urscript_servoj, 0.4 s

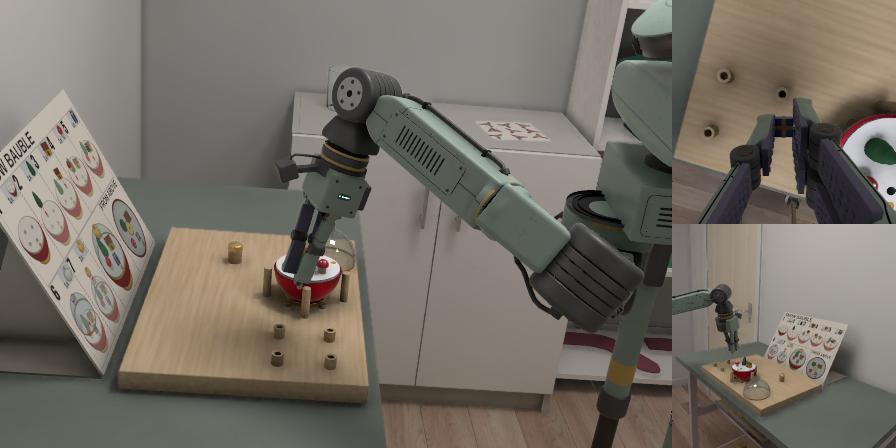R joints -75 110 61 113 -105 -100 116, 658 114 136, 26 10 -96, 35 -94 0, 13. Torso joints 518. Camera 618 1220 671, 0 -92 -39, -100 -4 9
servoj([-1.3173, 1.9113, 1.0727, 1.9670, -1.8339, -1.7489, 2.0273])
rq_move(228)
set_torso([0.518])

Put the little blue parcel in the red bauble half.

servoj([-1.1927, 1.9614, 1.0062, 2.0210, -1.9347, -1.7441, 2.0136])
rq_move(240)
